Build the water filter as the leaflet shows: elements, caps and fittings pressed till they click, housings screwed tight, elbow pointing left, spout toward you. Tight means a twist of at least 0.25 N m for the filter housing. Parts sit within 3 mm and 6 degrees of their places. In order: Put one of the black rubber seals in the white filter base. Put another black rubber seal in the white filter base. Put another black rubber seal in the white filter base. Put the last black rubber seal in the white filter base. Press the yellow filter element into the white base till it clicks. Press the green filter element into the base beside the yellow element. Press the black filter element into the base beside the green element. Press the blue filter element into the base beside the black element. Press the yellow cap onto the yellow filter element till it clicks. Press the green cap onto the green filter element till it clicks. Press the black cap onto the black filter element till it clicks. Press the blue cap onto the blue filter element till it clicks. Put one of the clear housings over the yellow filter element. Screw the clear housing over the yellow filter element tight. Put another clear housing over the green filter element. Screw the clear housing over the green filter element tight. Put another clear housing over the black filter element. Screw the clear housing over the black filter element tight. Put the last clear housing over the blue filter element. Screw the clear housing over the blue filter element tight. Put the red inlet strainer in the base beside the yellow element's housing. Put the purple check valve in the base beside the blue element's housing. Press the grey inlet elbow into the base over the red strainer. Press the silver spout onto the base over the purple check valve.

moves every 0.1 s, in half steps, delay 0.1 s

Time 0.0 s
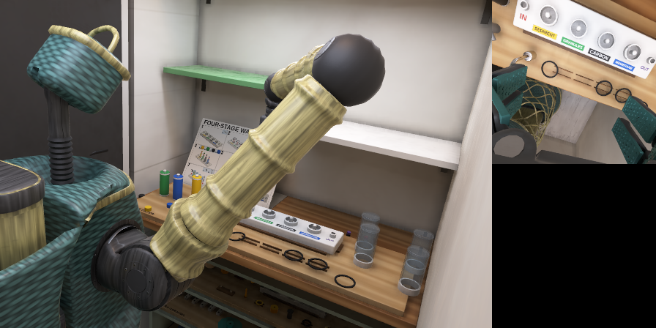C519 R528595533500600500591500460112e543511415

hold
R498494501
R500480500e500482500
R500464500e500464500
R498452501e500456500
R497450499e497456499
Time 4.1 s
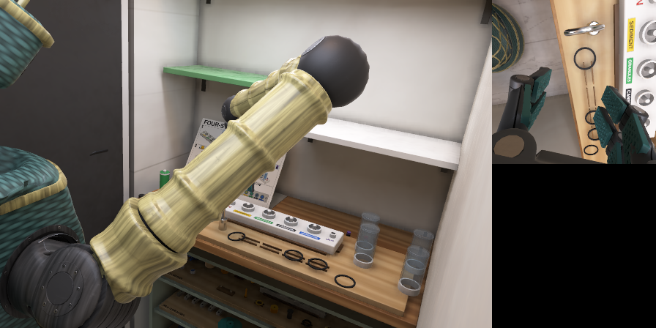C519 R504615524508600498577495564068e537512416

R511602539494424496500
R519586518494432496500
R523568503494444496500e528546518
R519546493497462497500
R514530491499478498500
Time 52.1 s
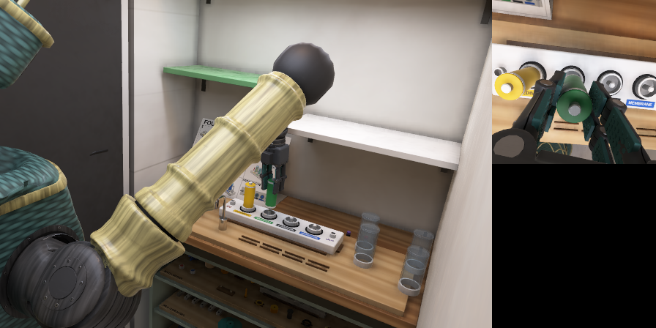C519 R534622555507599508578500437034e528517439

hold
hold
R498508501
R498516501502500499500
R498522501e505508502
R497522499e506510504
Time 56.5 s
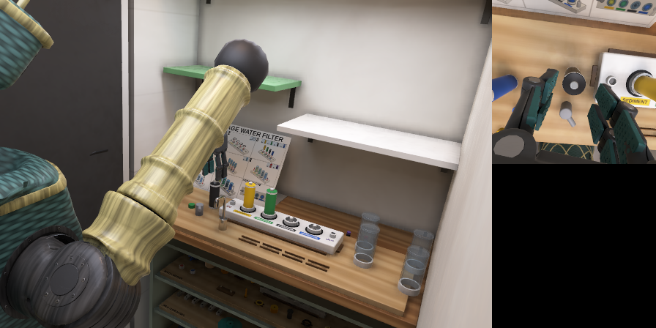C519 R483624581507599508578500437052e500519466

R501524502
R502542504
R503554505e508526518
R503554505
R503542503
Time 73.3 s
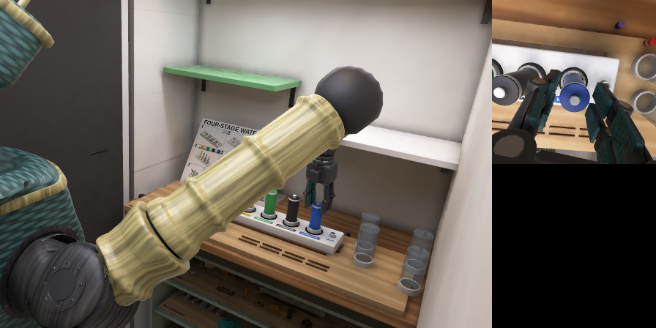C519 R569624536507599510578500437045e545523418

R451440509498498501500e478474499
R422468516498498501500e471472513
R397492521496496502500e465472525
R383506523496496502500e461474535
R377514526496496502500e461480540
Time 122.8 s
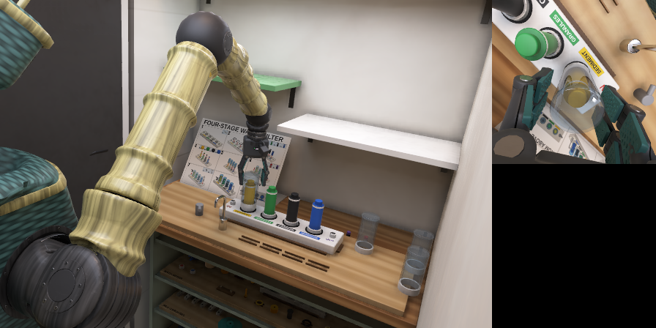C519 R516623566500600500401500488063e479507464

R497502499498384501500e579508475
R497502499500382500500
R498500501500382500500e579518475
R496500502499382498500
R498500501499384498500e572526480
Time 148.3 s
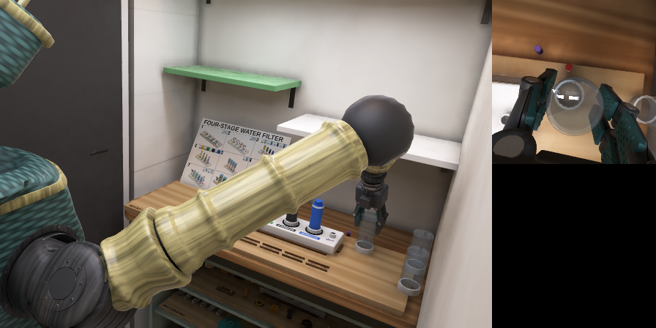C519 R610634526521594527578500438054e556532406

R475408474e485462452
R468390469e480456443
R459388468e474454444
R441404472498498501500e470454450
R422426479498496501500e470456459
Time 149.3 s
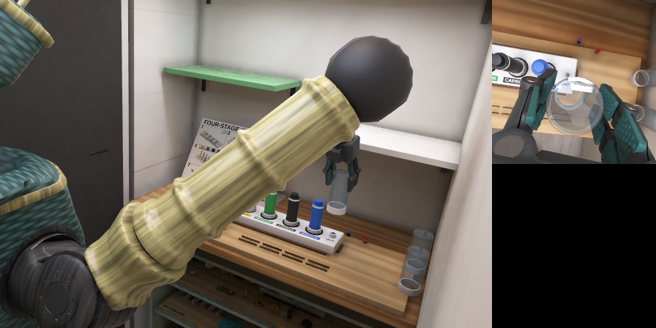C519 R576597519520594528581500442054e542510388

R388478563501492502500e461470553
R395478573501492502500e461476564
R401478581500492500500e461482573
R414478590500492500500
R432484595501492502500
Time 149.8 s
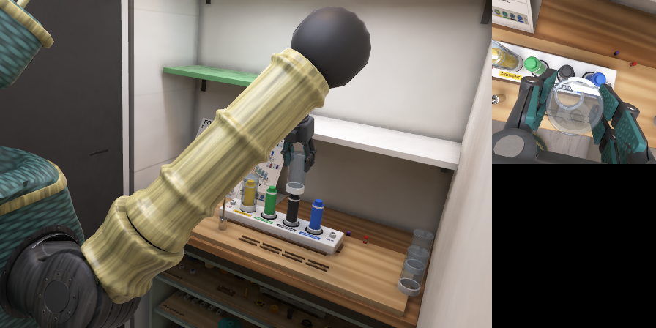C519 R547591537518594529585499448054e530502404

R450498583501494502500
R469512561502496499500
R484520532
R494520511503498501500e508512512
R501514502
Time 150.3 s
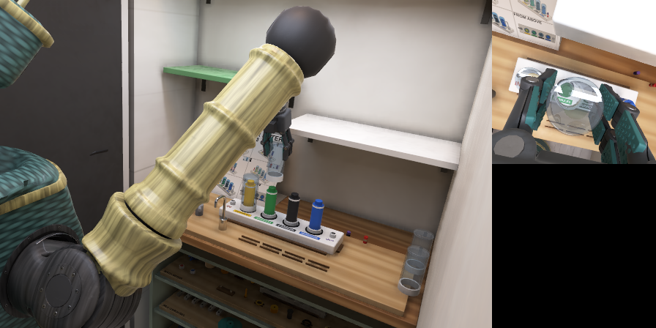C519 R534592556517594529587499451054e523502422

R502506499
hold
hold
hold
hold
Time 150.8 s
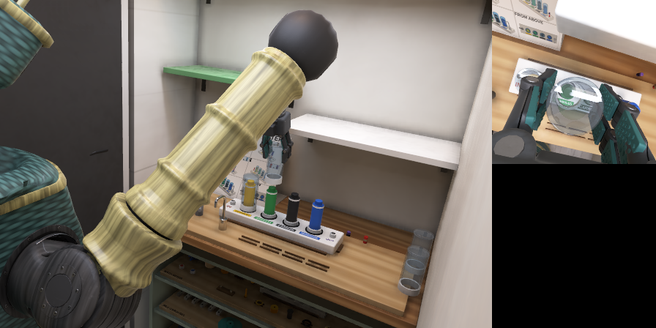C519 R534593556516594530588500452054e524504422

R502500499
R502500499
hold
hold
hold
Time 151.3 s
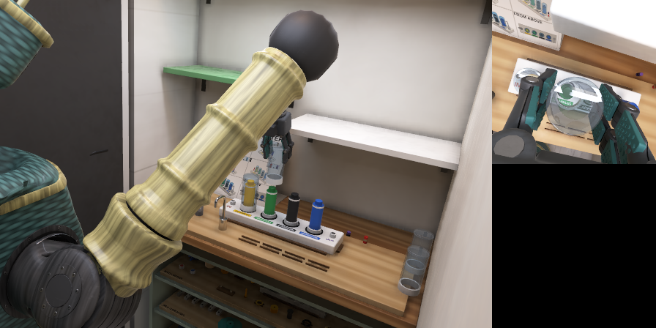C519 R535594556516594530588500452054e525504422

R496510502
R495520504
R495528504
R498530501
R500546500e508514512
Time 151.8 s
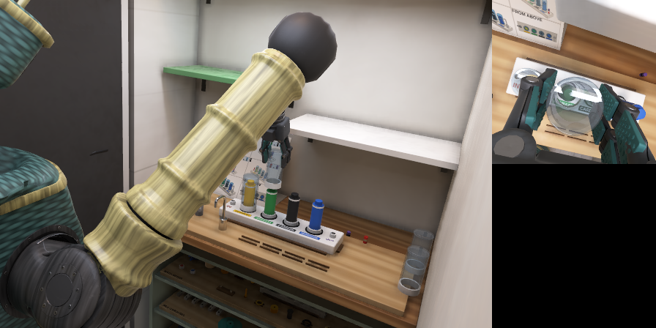C519 R534599557516594530588500452054e524504424

R500564500e511518519
R500576500e508518523
R498572501
R500560500
R499548498
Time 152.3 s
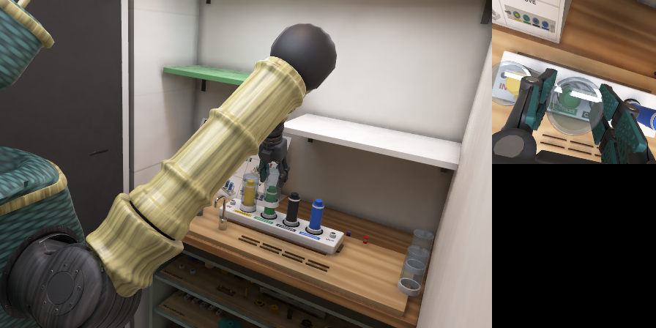C519 R534617557516594530588500452054e526508429

R499532498
R500518500
hold
R500502500
hold
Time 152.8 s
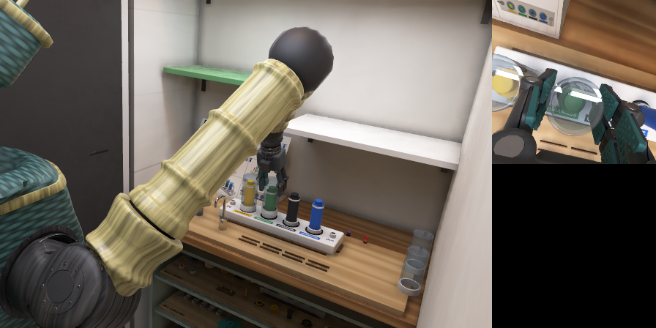C519 R534623556516594530588500452054e526510432

hold
R500502500500500500515
R500502500500500500512
hold
hold
R500498500491500504500
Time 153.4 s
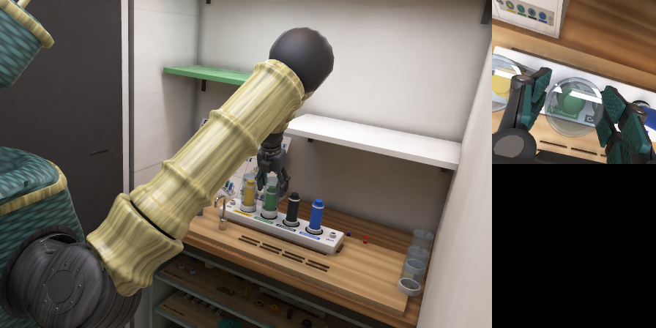C519 R534623556516594530588500452066e526510432

R500498500475500514500
R498498501463500519500e530552537
R498498501459500521500
R496496500465474516500
R496496500484430508500
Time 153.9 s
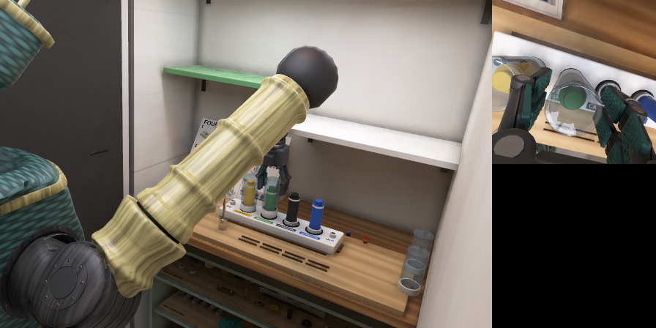C519 R534623556504600507588500452066e530519439

R497498499495400503500e540540495
R499500498499392498500
R498502501499392498500e535538490
R496502502500390500500
R500500500500392500500
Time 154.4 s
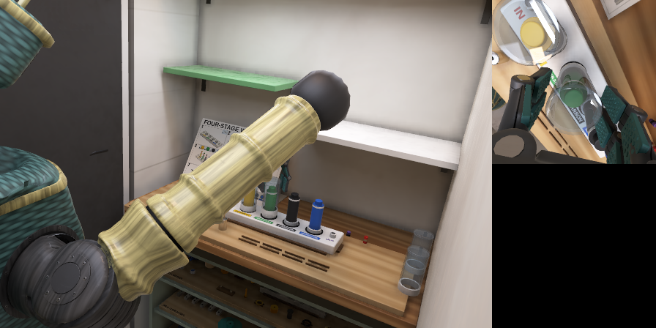C519 R534622556500600500594500535066e539530440

R500500500500394500500e528534494
R496500502500394500500
R498500501499394498500e522532496
R497498499499396498500
R497500499500396500500
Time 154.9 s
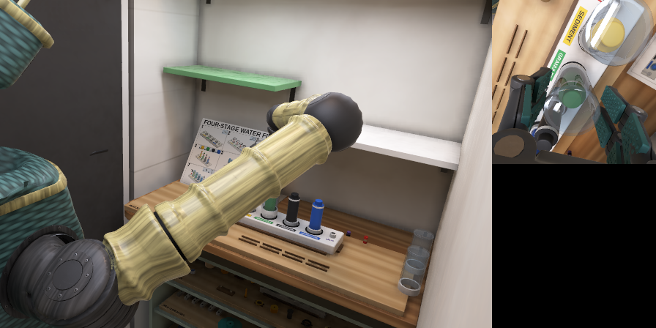C519 R534622556500600500519500598066e546539438

R498500501500396500500e521530497
R498500501500396500500
R498500501500396500500e515528500
R496500500499396498500
R496500500499396498500e513526499
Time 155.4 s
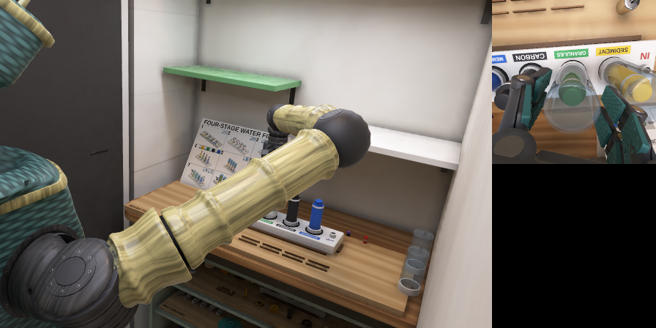C519 R534622556500600500428500570066e551546438

R497500499500408500480
R500502500500448500500
hold
hold
R494498501500514500500
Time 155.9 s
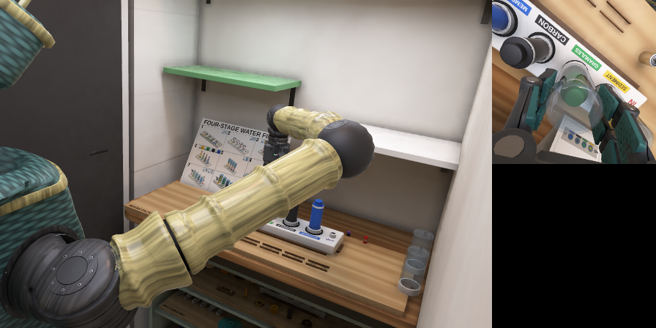C519 R535622556500600500401500515054e553550438

R494500501500554500500
R494500501500590500490e474454505
R494500501501604502500
R494500501501608502500
R494500501501608502500
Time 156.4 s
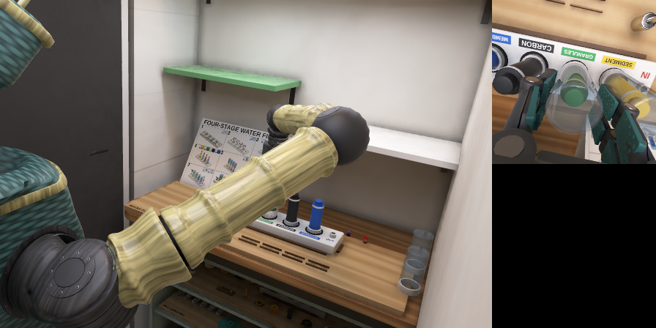C519 R535623556500600500424500565054e549543438

R494500501501608502500e482472504
R495500503501606502500
R495500503503608501500e478470504
R495500503503610501500
R495500503503612501500e471466504
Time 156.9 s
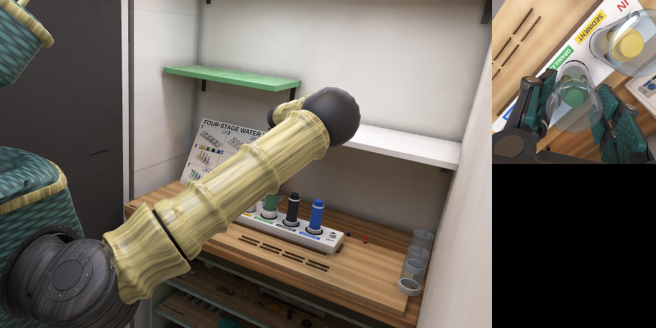C519 R535623556500600499513501599054e544535439

R495500503502614499500
R497500503502614499500e467464509
R497500503502612499500
R497500503502614499500e459462512
R497498503502614499500
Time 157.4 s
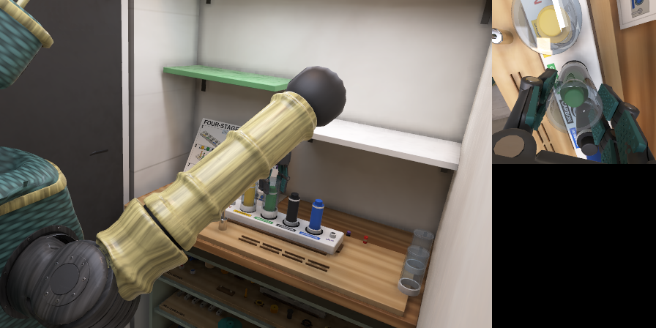C519 R534623556499600500592501539054e535526441

R500498504502614499500
R500498504500612500500e449464519
R502498504500612500500
R502498504500614500500e444468521
R502498504500614500500
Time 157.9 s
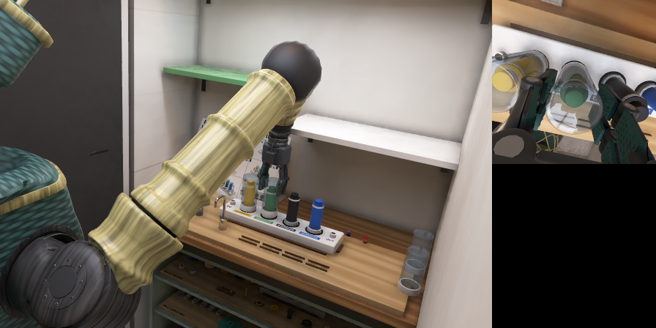C519 R534623556499600500580500440054e522516445

R503496503502612499500
R503496503501614497500e435472526
R505496502501616497500
R505496502501614497500
R505494502501612497500
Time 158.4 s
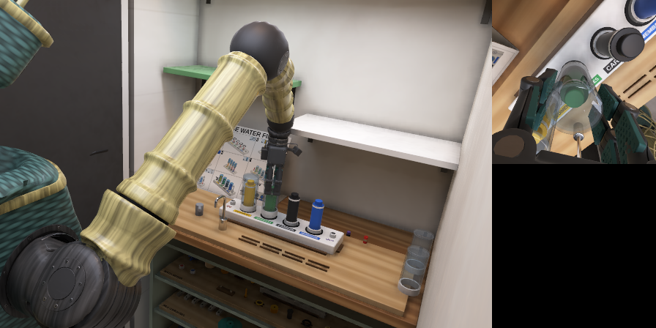C519 R533624556499600500487500401054e506509452

R507494501501614497500e425488532
R506494499501614497500
R506494499499614498500
R506492499499614498500e425502537
R506492499499610498500e433506535
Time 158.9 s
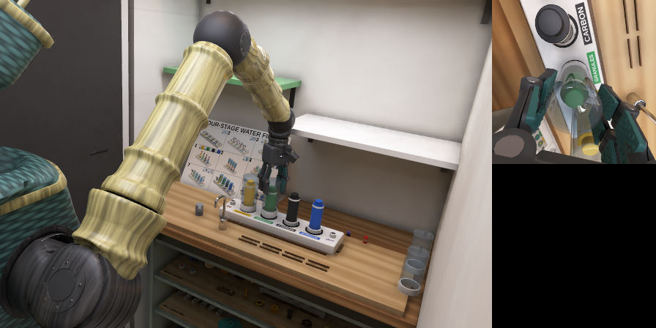C519 R533624556499600501408499461054e486506461

R506492499499574498500
R506492499499532498500
hold
hold
R500500500500500500500
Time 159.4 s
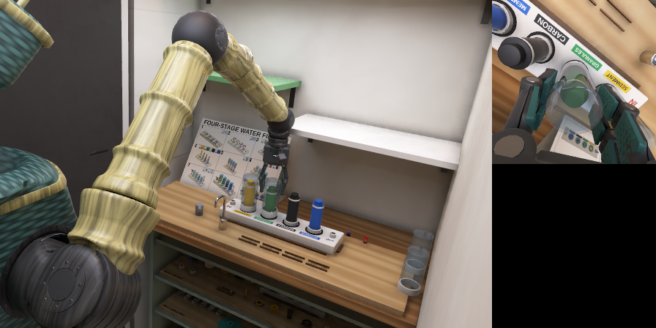C519 R533624556500600500401500514054e477507465

hold
hold
hold
R500500500500500500500
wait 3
R500500500500500500514
R500500500500500500509
hold
hold
R500498500500496500500
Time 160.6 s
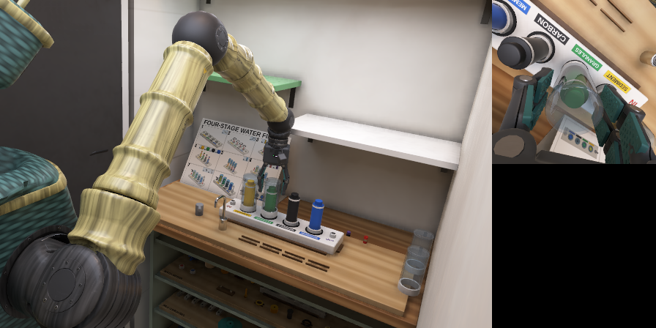C519 R533625556500600500401500513063e477507465

R502496499499458498500
R504494498499412498500
R504494498499388498500e573494462
R502498499499384498500
R500500500497382499500
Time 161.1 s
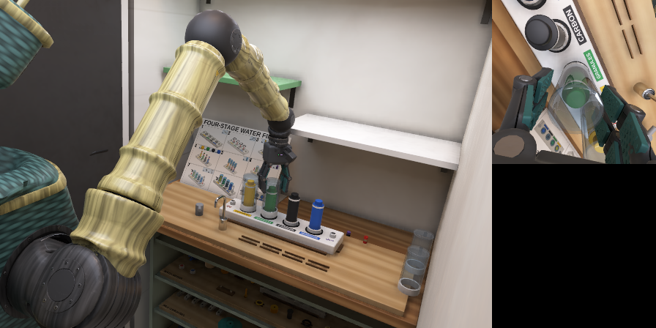C519 R534623556500600500409500460063e486506460

R498502501498382501500e579512466
R498502501498382501500
R499500498500384500500e575518468
R496500500500384500500
R497500499500384500500e571528472
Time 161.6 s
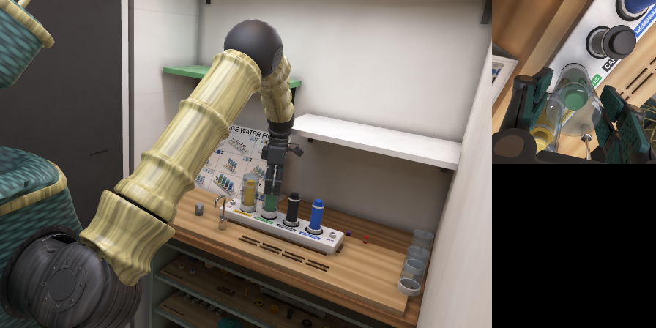C519 R534623556500600500496500400063e507509451

R498502501499382498500
R500502500499382498500e564534477
R496500502498384501500
R498500501498384501500
R498502501500386500500e553538482
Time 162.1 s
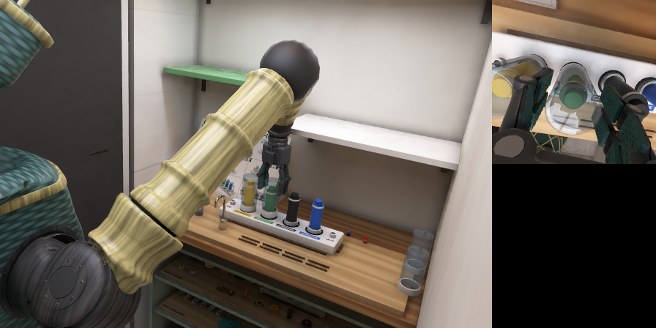C519 R534623556500600500588500453063e524517445

R496502500500388500500
R497500499500388500500
R498500501500388500500e542540487
R498500501500390500500
R498500501500392500500
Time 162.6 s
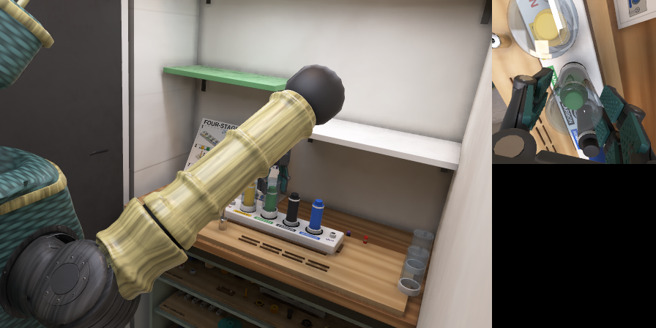C519 R534623556500600500584500555063e537527441

R498500501500418500500e524528495
R497500499500460500500
hold
hold
hold
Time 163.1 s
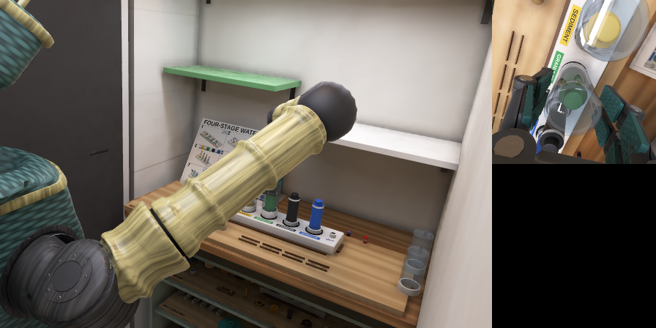C519 R534623556500600500539500592063e542533439

hold
hold
R496498502
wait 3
R499500498500500500483
hold
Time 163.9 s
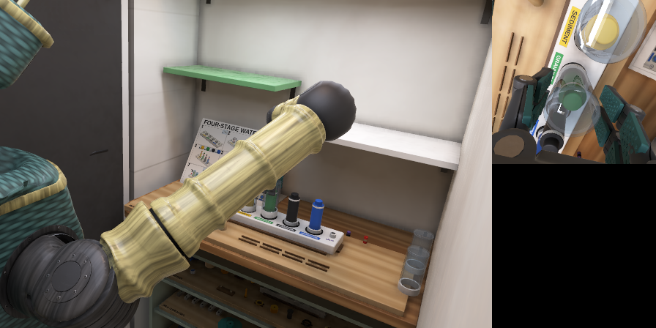C519 R534623556500600500539500592063e542533440

hold
hold
R501498502500508500500
R501500502500546500500
R500500500500586500490e477474506
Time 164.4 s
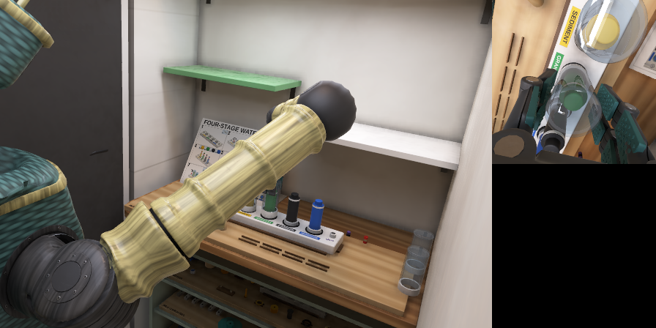C519 R534623556499600500541500591054e542533440

R500500500500606500500
R500500500500610500500e463464510
R499498498500612500500
R499498498498612501500e457464516
R499498498498614501500
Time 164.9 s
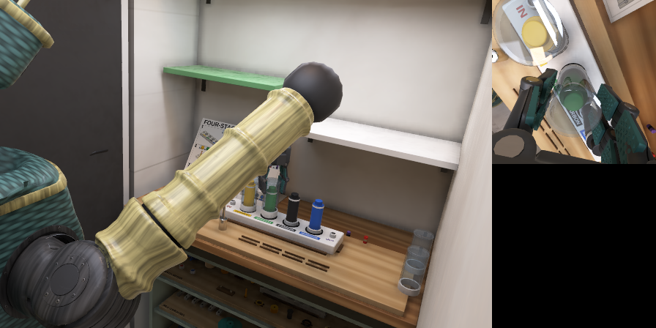C519 R534623556500600501598500520054e533524442

R498498496498616501500e449464519
R498498496498616501500
R497498497499618503500
R497498497501618502500e440468523
R497496499501618502500
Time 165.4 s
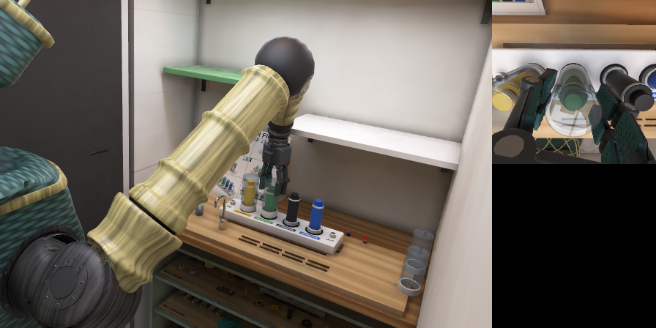C519 R534624556500600500562500422054e518514447

R497496499501618502500e433474526
R496496500501618502500
R496496502502618499500e427480529
R496494502502618499500
R499494503502618499500
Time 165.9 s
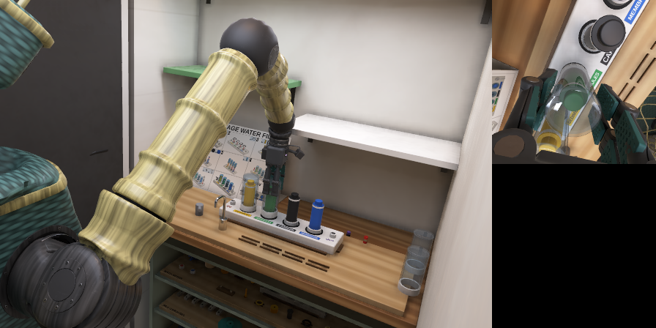C519 R534624556499600499457499410054e501508454

R500494504502618499500e422492536
R500492504502618499500
R500492504501618497500
R500492504501586497500e440504528
R502492504501538497515
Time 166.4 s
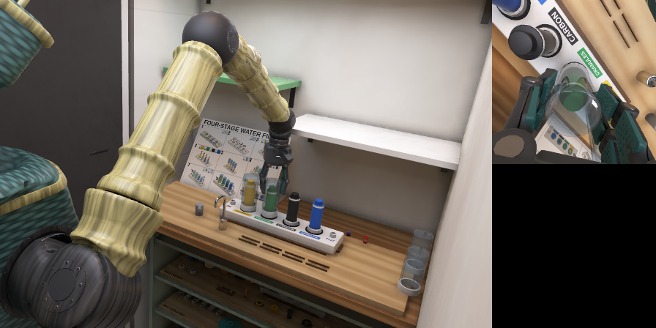C519 R533625556499600499400499499054e480507464

R502492504501510497509
R501496502501500497500
R498502501501468497500
R499502498500420500500
R501500497498392501500e572496465
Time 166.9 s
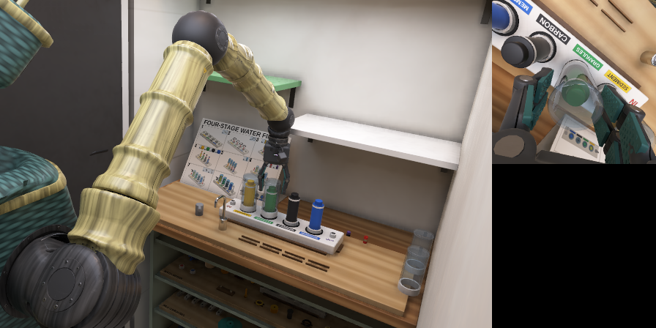C519 R533624557500600500400500507063e478507465

R500500500499384498500
R498500501499384498500e575504463
R496500500499384498500
R499502498498384501500
R500502500498384501500e576518469
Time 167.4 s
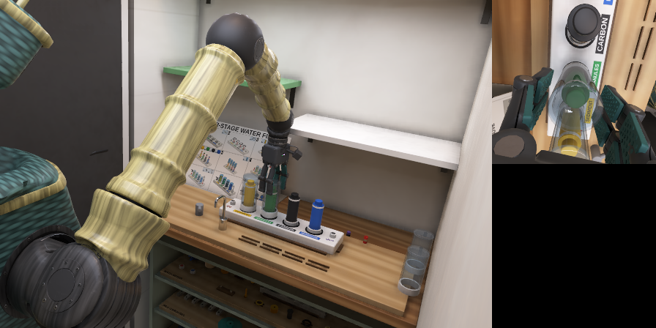C519 R533624556501600500446500416063e497507455

R498500501500384500500
R497500499500384500500e570526470
R497502499500384500500
R498502501499384498500e566534476
R498500501499384498500
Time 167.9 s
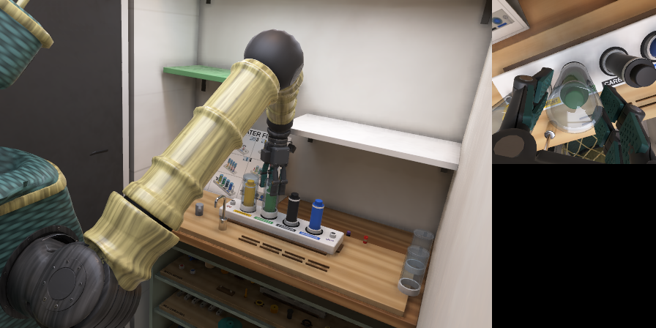C519 R533624556500600500551500414063e517513447

R498500501498386501500
R498500501498386501500
R498502501500388500500e550540484
R497502499500388500500
R499500498500388500500
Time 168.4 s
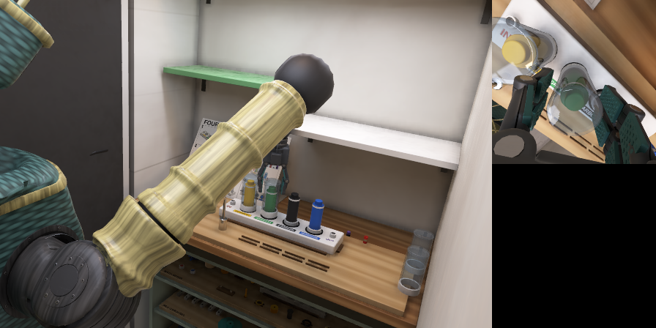C519 R534624556500600500600500505063e532523443

R498500501500388500500e540538491
R496500502499390498500
R498500501500406500500e530532493
R498500501500450500500
hold
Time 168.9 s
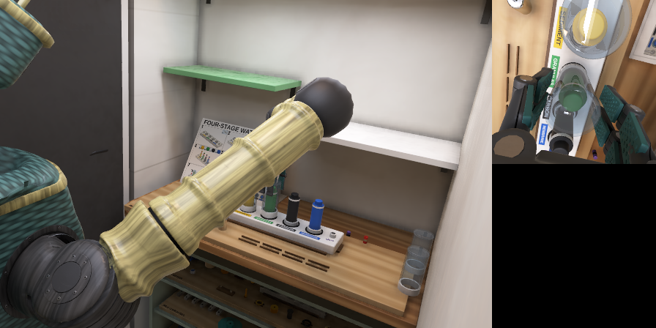C519 R534624556500600500549500587063e541532440

hold
hold
R499498498500500500483
hold
R498500501
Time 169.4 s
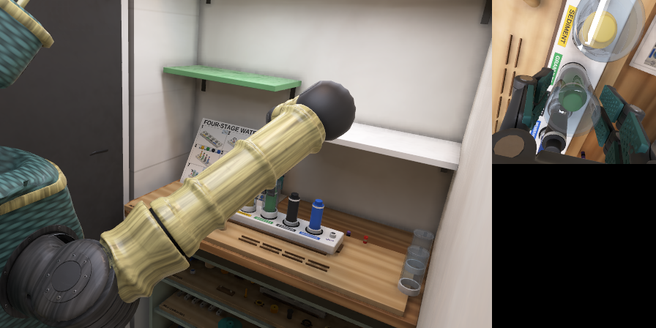C519 R534624556500600500543500590060e542533440

R498500501
R498500501500518500500
R498500501500560500500e486484504
R500500500500594500500
R500500500500608500500
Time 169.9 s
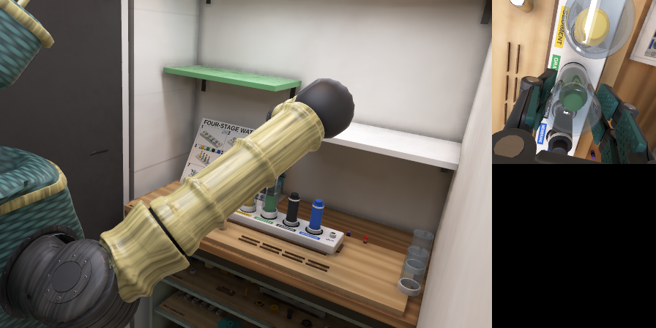C519 R534624556500600500560500580054e540531440

R499500498500612500500e463464510
R499500498500612500500
R499500498500612500500
R497500499498614501500e450464516
R497498499498616501500
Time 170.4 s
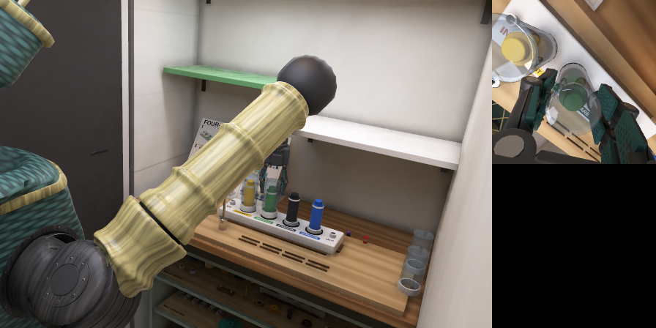C519 R534624556500600501599500488054e530521443

R497498499500618500500e443466520
R497498499500618500490
R497498499501618502500
R497496499501616502500e435470526
R498496501502618499500
